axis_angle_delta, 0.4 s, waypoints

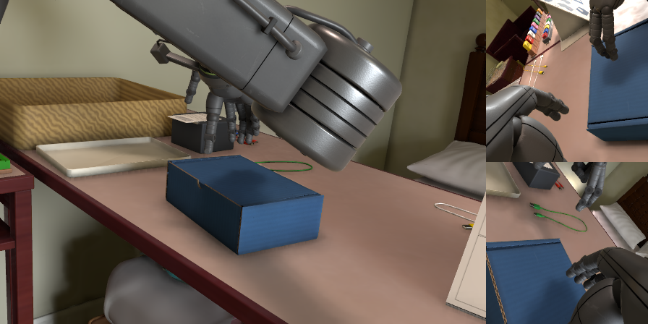R 465 9 936, 0 0 -100, 88 48 0, 81, tips 13 -8 104, 18 86 105, 3 88 105, -10 89 102, -23 85 87. L 553 170 965, 0 -1 -100, -50 87 -1, 81, tips 13 10 104, 20 -87 105, 5 -89 105, -9 -34 56, -18 -32 51. Base. Camera -1 -614 1124, 61 74 -27, 79 -61 10

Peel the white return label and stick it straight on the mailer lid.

right position: 1.8 -5.6 1.2; rotation: 0.02 -0.02 1.00 12.9; gripper: 4.1; thumb: 0.0 2.3 0.1; index: 0.0 -2.3 0.1; middle: 0.0 -2.1 0.0; ring: 0.0 -2.1 0.0; little: 0.0 -2.1 0.5
left position: 0.1 9.0 0.8; rotation: -0.18 -0.39 0.90 22.6; gripper: 4.5; thumb: 0.0 -2.0 0.1; index: 0.0 2.4 0.1; middle: 0.1 2.0 -0.1; ring: 0.0 0.0 0.0; little: 0.0 0.0 0.0
base: 0.0 0.0 0.0
